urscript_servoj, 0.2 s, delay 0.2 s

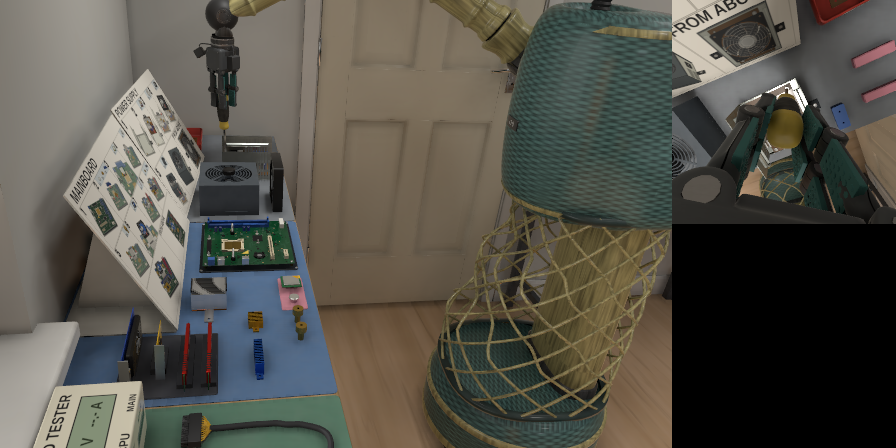R joints 125 14 16 67 -24 -62 47, 940 -280 201, 0 0 -100, -61 -79 1, 29. Torso joints 581. Base. Camera 807 1333 638, -12 -88 -45, -99 10 7
servoj([2.1780, 0.2465, 0.2798, 1.1642, -0.4243, -1.0858, 0.8281])
rq_move(190)
set_torso([0.581])
set_base([0.000, 0.000, 0.0000])

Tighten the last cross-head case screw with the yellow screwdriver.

servoj([2.1885, 0.1431, 0.1009, 1.1501, -0.1909, -1.0558, 1.6212])
rq_move(252)
set_torso([0.580])
set_base([0.000, 0.000, 0.0001])
